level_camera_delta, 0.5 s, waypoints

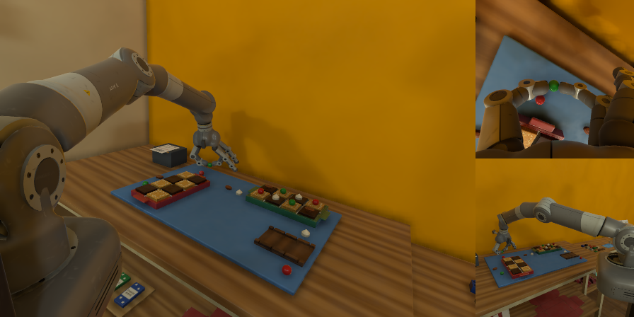R -86 391 1050, 14 96 24, 99 -11 -13, 16, tips 0 -22 158, 30 110 167, 0 17 160, -30 112 167. Base. Camera 437, 3 32 95, 100 -9 0

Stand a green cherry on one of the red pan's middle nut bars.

R470467412500500500485t500502499i500501500m500498499r500501499 B500500500
